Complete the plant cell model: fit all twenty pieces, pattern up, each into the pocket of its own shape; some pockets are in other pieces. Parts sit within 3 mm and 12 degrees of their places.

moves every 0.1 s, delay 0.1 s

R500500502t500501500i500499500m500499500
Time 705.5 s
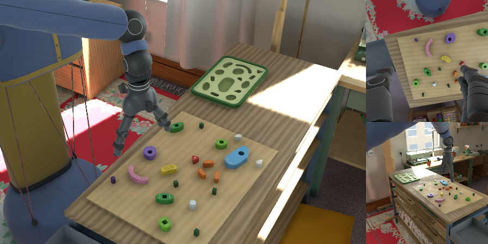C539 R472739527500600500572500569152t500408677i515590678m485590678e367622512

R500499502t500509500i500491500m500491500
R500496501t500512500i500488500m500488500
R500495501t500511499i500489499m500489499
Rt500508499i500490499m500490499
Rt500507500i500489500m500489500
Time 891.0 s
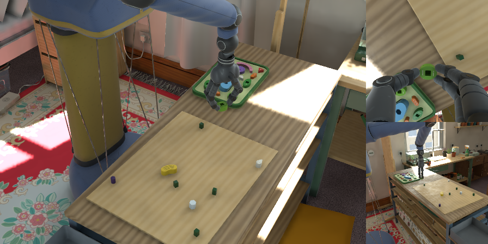C539 R541776626500600500407500463034t500471676i515528678m485528678e472635564

R504500569500486500500e539495533
R504501569500486500500
R504501569500486500500
R504501566501487501500
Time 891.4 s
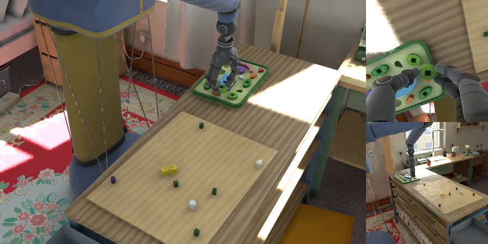C539 R542776655500600499417499444034t500471676i515528677m485527678e491636579

R504501560501488501500
R504501555501489500500e528497536
R503501550500490500500e525495535
R502501543500493500500e520497530
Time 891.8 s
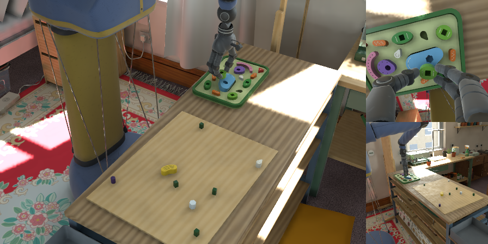C539 R543777681499600499429499430034t500471676i515528677m485527678e506637597

R501503538500495499500e516500525
R501505530501497499500e512501520
R501508524501498500500e509503514
R501510513
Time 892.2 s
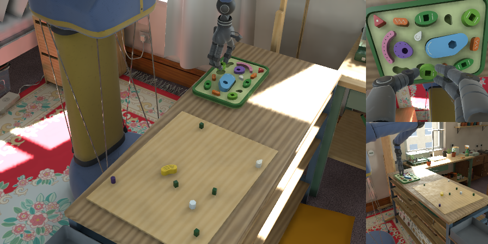C539 R544778697500600499435499424034t500471676i515528677m485527678e514639609

R500511506
R500508502
hold
R499501501
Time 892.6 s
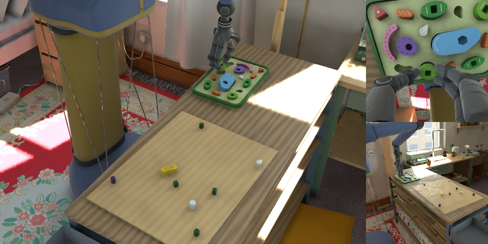C539 R544781701499600500436499423034t500471676i515528677m485527678e517642612

hold
hold
hold
R500502501
R500504501
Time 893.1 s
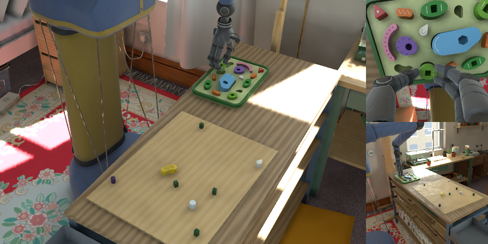C539 R544781701499600500436500423034t500471676i515528677m485527678e516642612

R500506501500500501500
R500507501
R499507501500501501500
R499506501
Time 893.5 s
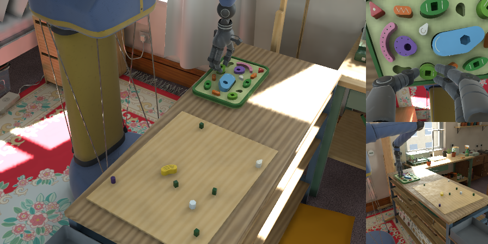C539 R544784701498600500436499423034t500471676i515528677m485527678e517644612

R500506501
R500507501
R500507501
R500506500
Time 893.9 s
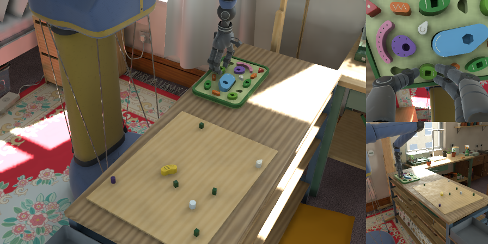C539 R544786701498600500435499424034t500471676i515528677m485527678e517646612

hold
hold
R500501501
hold
hold
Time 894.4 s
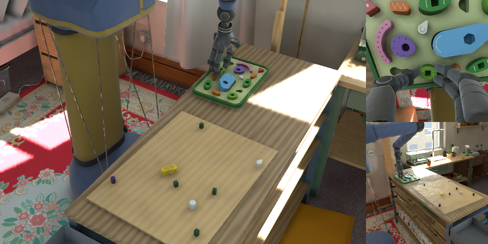C539 R544787701498600501435499424034t500471676i515528677m485527678e517647612

hold
Rt500506498i500496499m500495498
Rt500502500i500499500m500498500
R499502500t500499500i500501500m500501500
Rt500498500i500502500m500502500
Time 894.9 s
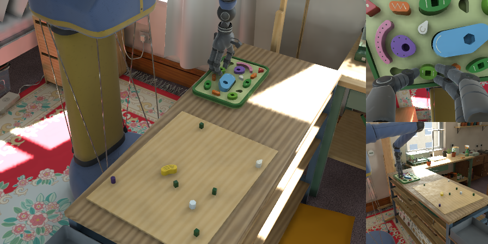C539 R544787701498600500435499424034t500471676i515528678m485528678e517647612

Rt500496500i500503500m500503500
Ri500503500m500503500
hold
Rt500497500i500502500m500502500
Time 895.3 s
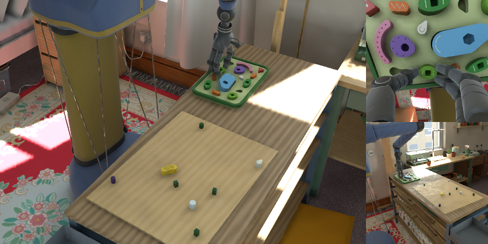C539 R544787700498600500435499424039t500469676i515531678m485530678e517647612

Rm500502500
hold
R500500501t500498501i500501500
R500496501
R499491501i500499500m500501500
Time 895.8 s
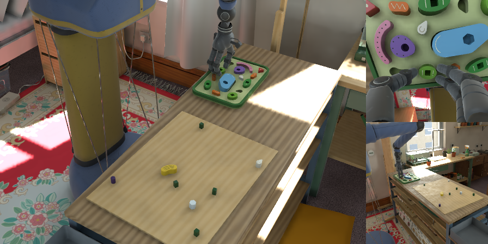C539 R544787700498600500435499424044t500466676i515533678m485532678e517647612

R498488498500499500500i500499500
R497488493t500501500i500500501
R493491485500497500500i500501500
R490496477500495499500
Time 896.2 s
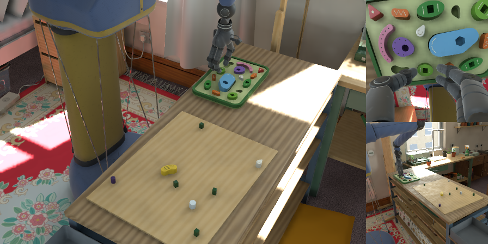C539 R543781698498600500436499423045t500466677i515532678m485533678e516643610

R489499475500496499500
R490501478500496499500
R493503483
R495503489499498500500
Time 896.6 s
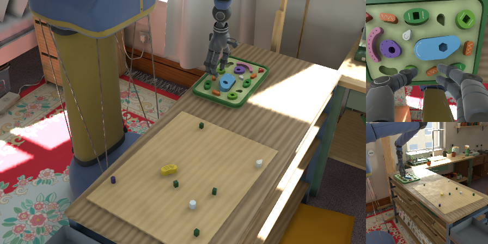C539 R539781688500600500441500419045t500466677i515533678m485533678e510641601

R497503496
hold
R500502501
hold
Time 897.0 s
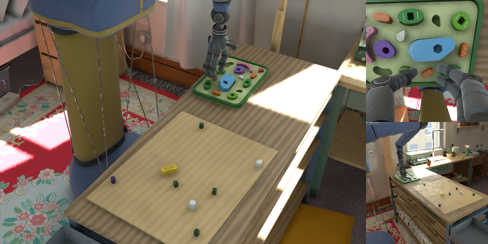C539 R538782685500600500442500418045t500466677i515533678m485533678e508641599

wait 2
R500502501
R501504501
R502506502
R502505502
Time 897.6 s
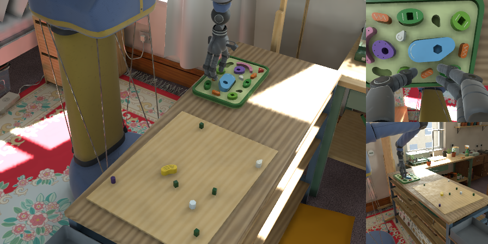C539 R538782685500600500442500418045t500466677i515533678m485533678e508641599

R503504501
R503502501
R503501501e499492501
R504501501
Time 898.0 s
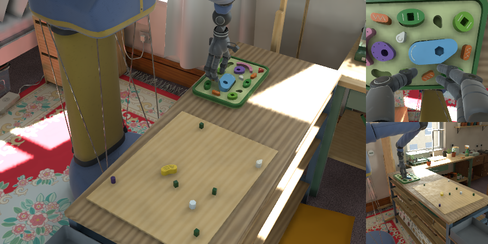C539 R540784685500600500442500418045t500466677i515533678m485533678e509642599

R504501501
R503501501
R503501501
hold
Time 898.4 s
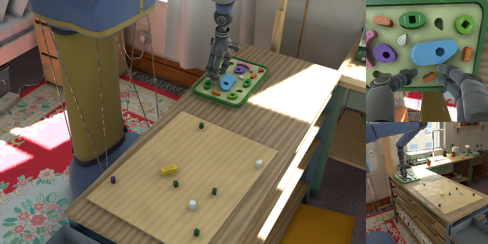C539 R541784685500600500442500418045t500466677i515533678m485533678e509642600

R501501502
Ri500499501
hold
hold
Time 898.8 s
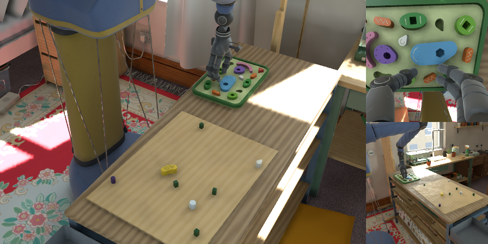C539 R542784685500600500442500419045t500466677i515534678m485533678e510642601

R499493499t500505500i500494500m500495500
R498485496500501500500
R494484486500503500500t500505500i500494499m500495500
R490489475500506500500i500497499m500499499
